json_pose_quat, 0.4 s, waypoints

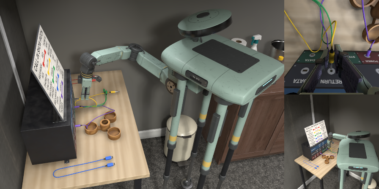R 581 407 128, 9 15 -98, -87 49 0, 13. Base. Camera -558 1023 1154, 57 -54 -62, -67 -74 3
{"arm": {"position": [0.581, 0.407, 0.128], "rotation": [0.078, -0.503, 0.859, 0.044], "gripper": 0.013}, "base": [0.000, 0.000, 0.000]}

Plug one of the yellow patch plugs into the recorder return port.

{"arm": {"position": [0.588, 0.418, 0.128], "rotation": [0.082, -0.506, 0.857, 0.044], "gripper": 0.000}}
